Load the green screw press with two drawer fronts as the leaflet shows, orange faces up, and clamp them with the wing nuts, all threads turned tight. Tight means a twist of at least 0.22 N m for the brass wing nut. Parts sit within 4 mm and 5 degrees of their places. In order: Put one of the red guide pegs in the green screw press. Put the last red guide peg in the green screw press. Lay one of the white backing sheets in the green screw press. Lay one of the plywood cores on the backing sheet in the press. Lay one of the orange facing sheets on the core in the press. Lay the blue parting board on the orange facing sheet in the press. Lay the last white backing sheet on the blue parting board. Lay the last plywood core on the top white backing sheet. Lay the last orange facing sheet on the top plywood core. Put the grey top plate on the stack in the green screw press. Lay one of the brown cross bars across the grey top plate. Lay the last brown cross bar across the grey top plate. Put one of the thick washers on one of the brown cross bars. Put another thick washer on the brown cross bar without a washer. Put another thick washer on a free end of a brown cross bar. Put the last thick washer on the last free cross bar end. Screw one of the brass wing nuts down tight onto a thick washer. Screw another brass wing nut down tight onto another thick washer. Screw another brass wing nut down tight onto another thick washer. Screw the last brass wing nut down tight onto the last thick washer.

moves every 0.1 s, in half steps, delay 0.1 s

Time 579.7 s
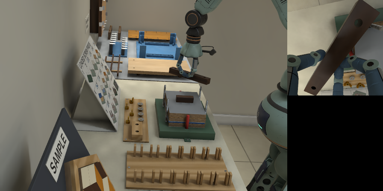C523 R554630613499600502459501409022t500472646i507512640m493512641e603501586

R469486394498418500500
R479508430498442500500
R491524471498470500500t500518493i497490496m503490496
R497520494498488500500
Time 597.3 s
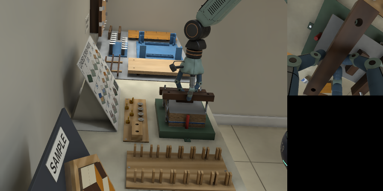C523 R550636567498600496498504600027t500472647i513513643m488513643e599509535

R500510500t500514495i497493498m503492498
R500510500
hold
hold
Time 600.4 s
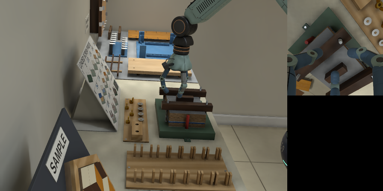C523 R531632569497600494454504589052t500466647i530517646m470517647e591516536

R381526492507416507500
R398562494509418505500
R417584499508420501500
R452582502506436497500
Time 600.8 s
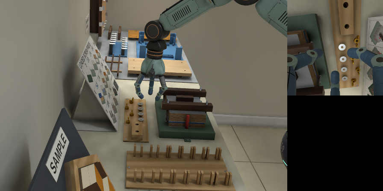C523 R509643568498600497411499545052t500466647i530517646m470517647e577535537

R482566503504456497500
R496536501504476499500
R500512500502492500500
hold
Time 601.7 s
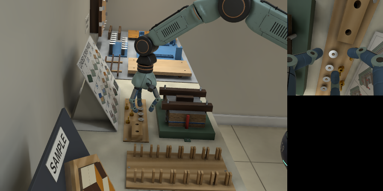C523 R507651570500600499403500526052t500466647i530517646m470517647e573543539

R501502504 B504479500
B504474501
B504471501
B505467500
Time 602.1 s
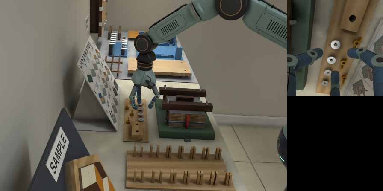C523 R506652579500600499403500525052t500466647i530517646m470517647e573543550

B505466500
B505465501
B505466501
B505468500
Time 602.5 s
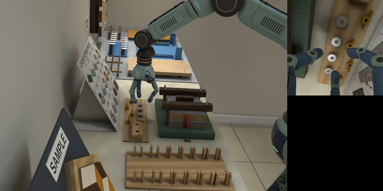C523 R506652594500600499403500525052t500466647i530517646m470517647e572543565

B504471500
B504474500
B503479500
B503485500
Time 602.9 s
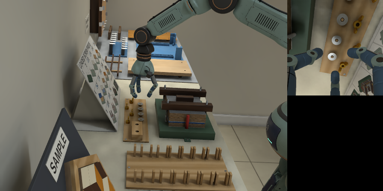C523 R505652608500600499403500525052t500466647i530517646m470517647e572543576

B502490501
hold
hold
hold
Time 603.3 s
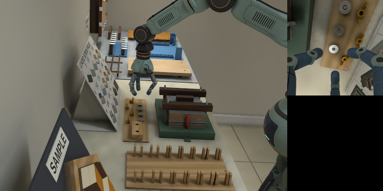C523 R505652610500600499403500525052t500466647i530517646m470517647e571543579

hold
hold
hold
hold
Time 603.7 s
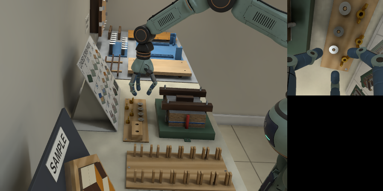C523 R505652610500600499403500525052t500466647i530517646m470517647e571543579

R500502500
R503514504
R505524509502500500500
R503520508
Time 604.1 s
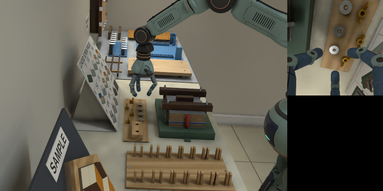C523 R506655611500600500403500525052t500466647i530517646m470517647e571544579

R500508502
hold
hold
R500524500502500502500t500505500i496498500m504497500
R502546500503500504500
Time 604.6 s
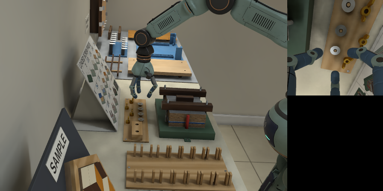C523 R506657611500600500403500525051t500467647i529517646m471517647e571546580

R502554498t500505500i496498500m504498500
R500546500t500504500i496498500m504498500
R500528500t500508498i491495497m510495497
Rt500501500i498499500m502499500
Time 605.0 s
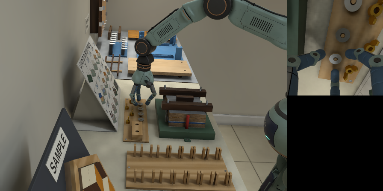C523 R506667611499600501403499525038t500474646i523514646m477513646e569551580

hold
hold
Rt500505501i497498501m504498501
R498502500t500503500i499500500m501499500
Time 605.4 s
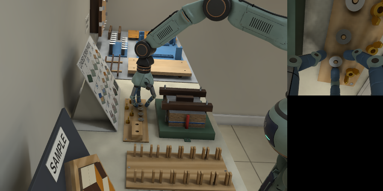C523 R506667611499600501403498525036t500474647i523513646m478513647e569551580

Rt500505498i494497498m506496498
Rt500505497i495497497m505497497
hold
hold
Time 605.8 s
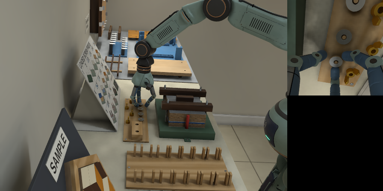C523 R506667611499600501403499525027t500475646i518510644m483510645e569551580

Rt500504499i497498499m503498499
Rt500504499i496498499m504498499
R502498500t500504499i495497499m505497498
R502492500t500505499i494497498m506496498
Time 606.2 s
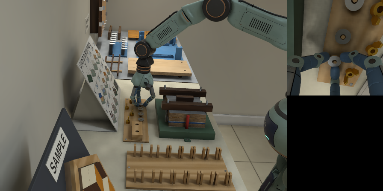C523 R506667611499600501403499525021t500480645i516509644m485509644e569551580

R500472500t500506498i493496497m508495497
R502450502500498500500t500507498i491495496m509495496
R512424510502494502500t500508497i490494496m510494495
R525408518505494503500
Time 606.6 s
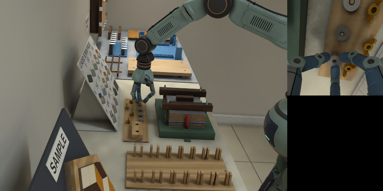C523 R506659611498600501403498524016t500483644i513508643m487508644e572543580

R555408514502500500500t500505499m506497498
R583420501499508496500i497498499
R578444494497510496500t500493504i507505505m492505505
R542476496t500497502i501501503m498502503
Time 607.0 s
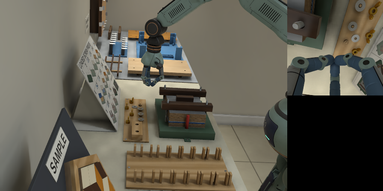C523 R521640613498600502404497526003t500489643i508504642m493504642e582524578

Rt500494503i507505504m493504504
R498502500t500502500i499500500m501499500
Rt500498502i503502502m497502502
Rt500502499i496498499m503498499
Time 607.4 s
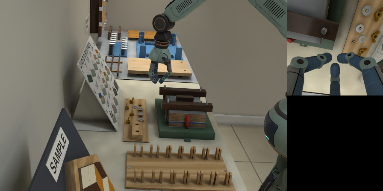C523 R522639613499600502404498527011t500485645i512507645m489506645e583523578

R492498501500498502500t500502499i496497498
R468494501503492510500t500493500i504502500m495503500
R441500499505486517500t500479502i520511502m480512502
R419522486503484518500t500472502i528516503m473516503
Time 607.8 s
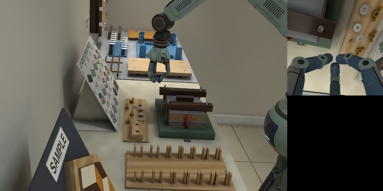C523 R517638613494600503403493523013t500483645i511506644m488507645e582525577

R408544478500484516500m478513501
R407562476500484516500i513508500
R416564480500484514500
R437552485502488510500m498501500
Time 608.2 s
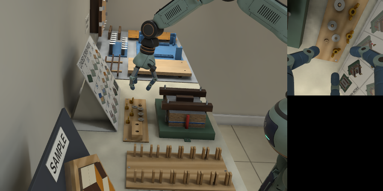C523 R498649609482598502402482511068t500458647i536521647m464521646e572539577

R458536492501494508500
R479518495
hold
R500500500500498502500
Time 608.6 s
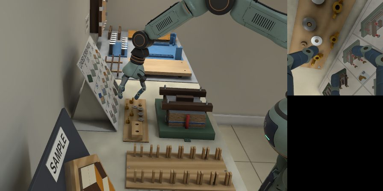C523 R490655607478598502403478507070t500457647i537522647m463522646e570545577

hold
R500500500500500500500
hold
hold
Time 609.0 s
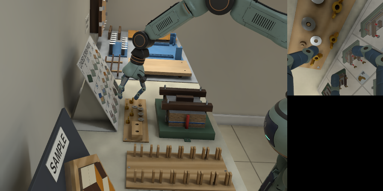C523 R490655607478597502403478506070t500457647i537522647m463522646e570545577

R500522500
R500542502498500500500
R500540500
R500526500
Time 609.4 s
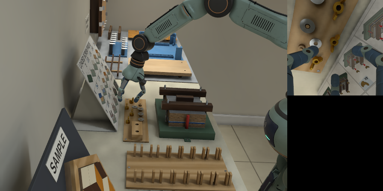C523 R490661607478597501403478507070t500457647i537522647m463522646e568549578

R501516504
R499514508
R500508516
R502506524t500499500
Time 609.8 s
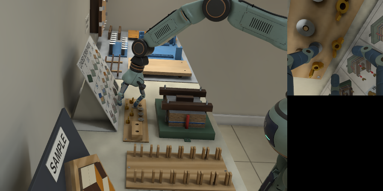C523 R490664608478597501403478507069t500459647i537522647m463522646e568552579

R504506528t500497500
R507504529
R510504527
R510504527t500496501
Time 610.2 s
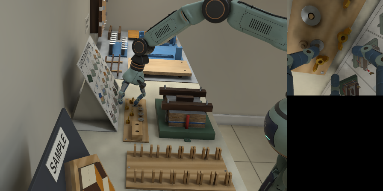C523 R491664614478598501403478507069t500459646i537522647m463522646e569553582

R508504527
R506504527
R504504528t500499500
R504502526
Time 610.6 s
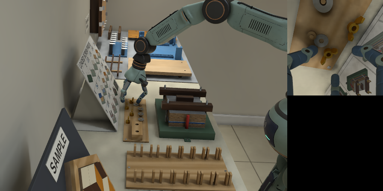C523 R493664619478598501403478507071t500456647i537522647m463522646e570555585

R503502518
hold
hold
hold
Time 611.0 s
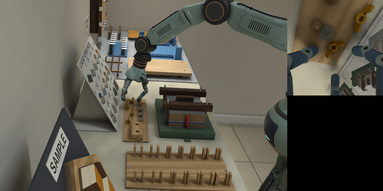C523 R493664622478597501403478507070t500457647i537522647m463522646e570556586

R496490488t500500501
R494482477t500500501
R491486465t500501500
R488494459
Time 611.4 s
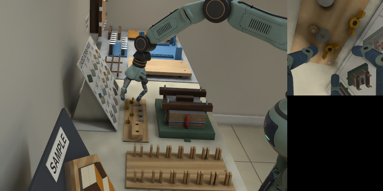C523 R492662618478597501403478507070t500457647i537522647m463522646e570553584

R491502467
R495506481
R499510492
R500512498
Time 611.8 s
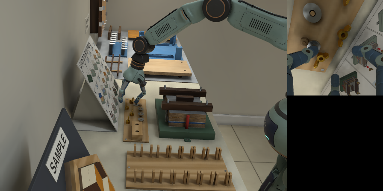C523 R491663613478597501403478507070t500457647i537522647m463522646e569552581

R499510506
R500506512
R503506520
R506504523t500498500
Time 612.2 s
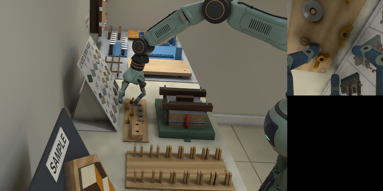C523 R491664616478598501403478507068t500459646i537522647m463522646e569554582

R508504525
R506504525t500496501
R504504526
R504504526t500496501
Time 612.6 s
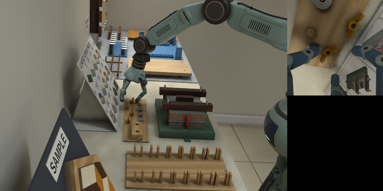C523 R492664620478598501403478507069t500458646i537522647m463522646e570555585

Rt500496501
R501504508
hold
Rt500496501
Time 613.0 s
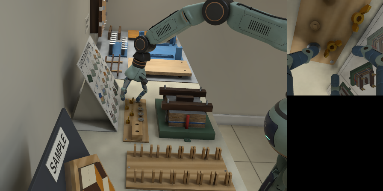C523 R492664622478598501403478507070t500458647i537522647m463522646e570556586

hold
R500502500
R500484500t500496501
R504464499502494498500
R522460499502476486500t500500499
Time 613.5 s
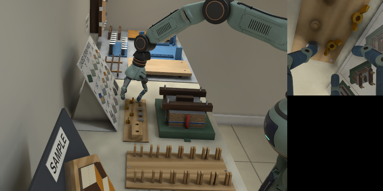C523 R493659622480598501402480503072t500454648i537522647m463522646e571553585

R544474495502458473500t500502499
R546496497504456471500t500503499
R536508500504462475500
R522510501502478484500
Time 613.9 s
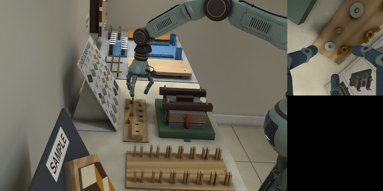C523 R502658621497600499403497475070t500456646i537522647m463522646e571553585

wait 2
R500500500500500500500
hold
Rt500494502i505503502m495503502
Rt500483503i516509503m484509503
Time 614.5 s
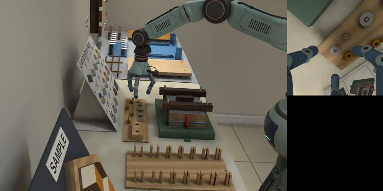C523 R503658622500600499404500472070t500457646i537522647m463522647e570554585

Rt500471502i527515501m474515501
Rt500467498i528516498m472516498
Rt500478497i520512497m480512497
Rt500488498
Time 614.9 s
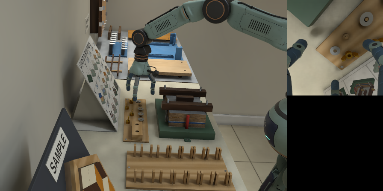C523 R503658622500600499404500472140t500421648i567539648m433539648e570554585

Rt500496499m496502499
Rt500499500
Rt500506500i495497500m505497500
Rt500513500i490494500m510494500
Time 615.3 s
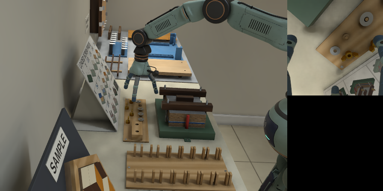C523 R503658622500600499404500472142t500418647i571541647m429541647e570554585

Rm510494500
Rt500509499i491495499m509495499
Rt500506499i491495499m509495499
Rt500505500i491494500m510494500
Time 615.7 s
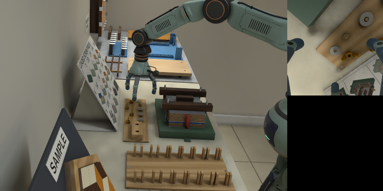C523 R503658622500600499404500472120t500432647i559534647m442534647e570554585

Rt500505500i490494500m511494500
Rt500507500i489493500m511494500
Rt500508500i490494500m510494500
Rt500508500i490494500m510494499
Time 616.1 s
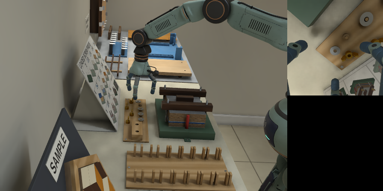C523 R503658622500600499404500472096t500439647i547527647m454527646e570554585

Rt500508500i490494495m510494495
Rt500508500i490494492m510494491
Rt500509500i488493487m512493487
Rt500510497i489494490m510494490
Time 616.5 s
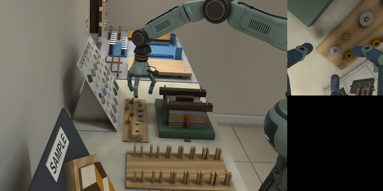C523 R503658622500600499404500472066t500450647i532518639m469518638e570554585

Rt500512493i490495494m509495495
Rt500512490i497498498m503498499
Rt500513489i497498499m503498500
Rt500511492
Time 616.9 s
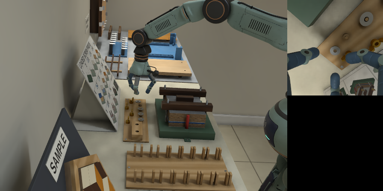C523 R503658622500600499404500472045t500464639i524514633m476514633e570554585

Rt500508496i499500499
Rt500501502i492495496m508495496
Rt500494503i499500500m500500499
Rt500499499m499501500
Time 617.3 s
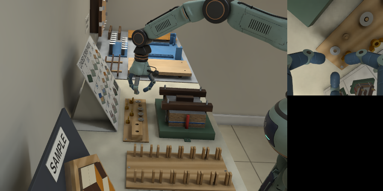C523 R503658622500600499404500472033t500470635i519511631m481511631e570554585

Rt500506496i500500501m500501500
Rt500505497i502501501m498501501
hold
hold
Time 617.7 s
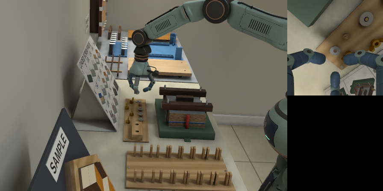C523 R503658622500600499404500472034t500474632i521512632m479512632e570554585

R500516500500502500500
R500530500498506500500
R502536500498508500500
R502534500498508500500
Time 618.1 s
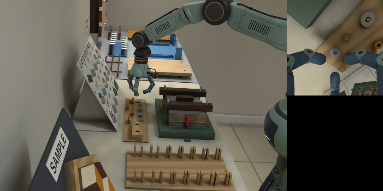C523 R503662621500600498403499475036t500474632i522513632m478513632e570558586

R502534500498508500500
R500532500500506500500
R500518500500504500500
hold
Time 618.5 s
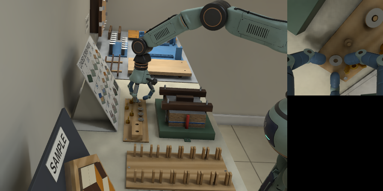C523 R503669621500600498402499480036t500474632i522513633m478513632e569562587

R500500500
hold
hold
R500504500
R500508500
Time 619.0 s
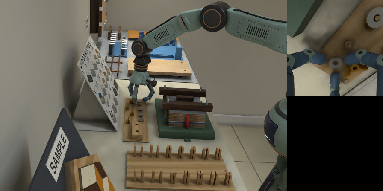C523 R503669621500600498402499481036t500474632i522513633m478513632e569563587

R500512500
R500510500
R500500500t500500501
hold
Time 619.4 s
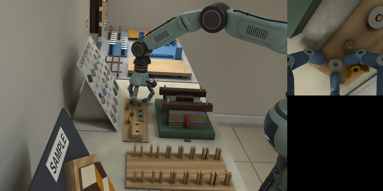C523 R503671621500600498402499481036t500474632i522513632m478513632e569563587

hold
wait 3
Rt500505500i496498500m504498500
hold
Ri496497500m504498500
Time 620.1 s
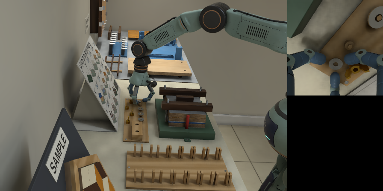C523 R503670621500600498402499481030t500477632i520512633m480511632e569563587

R500502498t500503500i496497500m504498500
Rt500503500i496497500m504498500
R500502500i496498500m504498500
Rt500503500i496498500m504498500
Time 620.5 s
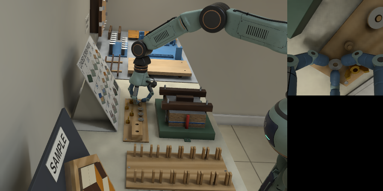C523 R503671621500600498402499481021t500481632i516509633m484509632e569563587

Rt500503500i496498500m504498500
Rt500504500i500501500m499500500
R500504500t500500499i498499499m502499499
R500504500t500502498i495497496m505497497
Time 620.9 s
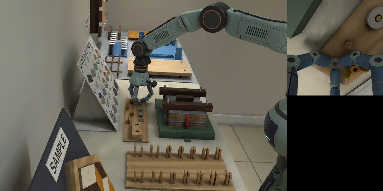C523 R503670621500600498402499481019t500483633i515509633m485509633e569563587

hold
R500502500
Ri495498498m504498498
hold
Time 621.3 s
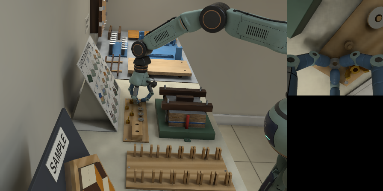C523 R503670621500600498402499481019t500482632i515508632m485508632e569563587

hold
hold
hold
R500494500
